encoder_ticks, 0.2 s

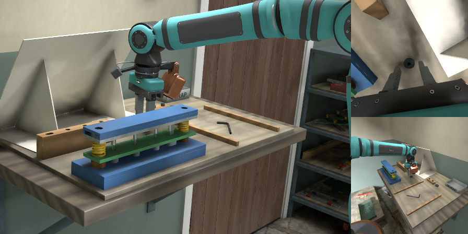R joints -37 7 99 0 74 117, 589 393 49, 0 0 -100, 99 16 0, 44. Base. Camera -734 896 493, 87 -39 -29, -39 -92 7
1631,2123,3170,2048,2894,3380,44,0,0,2048

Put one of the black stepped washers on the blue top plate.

1631,2126,3179,2048,2882,3381,44,0,0,2048
